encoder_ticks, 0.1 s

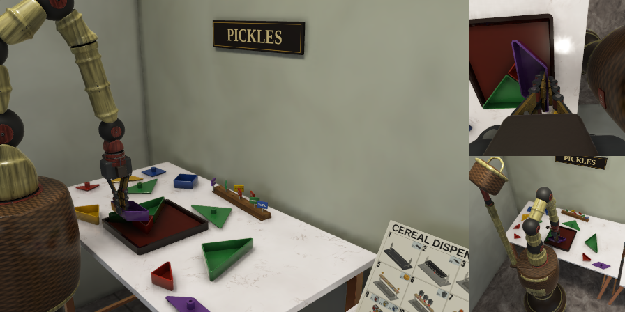R joints 22 0 48 120 -1 11 86, 335 -123 113, 1 -1 -100, -96 29 -2, 3. Torso joints 329. Base. Camera -626 -1242 757, 79 53 -31, 56 -83 -1
2300,2045,2589,3416,2035,2178,3026,3,329,0,0,2048

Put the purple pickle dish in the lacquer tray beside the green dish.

2261,2042,2597,3427,2066,2164,3035,0,329,0,0,2048
